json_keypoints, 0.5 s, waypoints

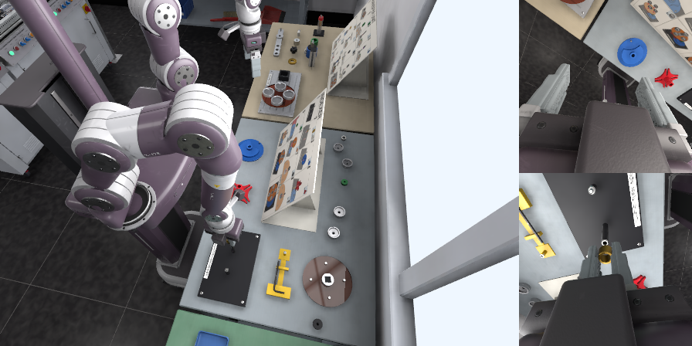R 273 -154 928, 1 0 -100, -100 9 -1, 19. L 228 399 1121, 1 0 -100, 45 -89 0, 94. Base. Camera 448 -421 1737, -14 53 -84, 98 21 -3
{"right": {"points": [271.1, -154.7, 1048.2, 292.1, -156.2, 928.5, 253.6, -152.6, 927.9]}, "left": {"points": [227.1, 399.5, 1241.4, 253.6, 348.6, 1121.6, 202.2, 450.3, 1121.2]}, "base": [0.0, 0.0, 0.000]}

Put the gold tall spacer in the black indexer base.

{"right": {"points": [273.8, -153.0, 1017.1, 285.2, -153.8, 897.2, 265.2, -151.9, 897.0]}, "left": {"points": [227.5, 399.3, 1241.4, 254.1, 348.4, 1121.6, 202.7, 450.1, 1121.2]}}
